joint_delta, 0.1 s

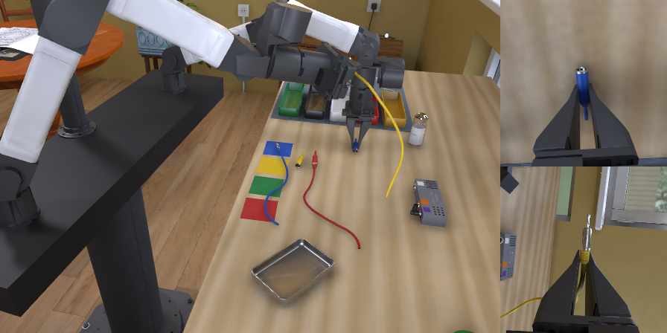R joints 34 32 90 -19 91 95, 569 88 275, 82 53 -22, 23 5 97, 8. L joints -2 71 36 71 85 92, 595 258 13, 5 -9 -99, -100 -6 -4, 12. Camera 604 -698 541, -25 80 -55, 95 30 1

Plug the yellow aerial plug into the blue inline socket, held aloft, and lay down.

R500503501492500500492 L500500500501500501490
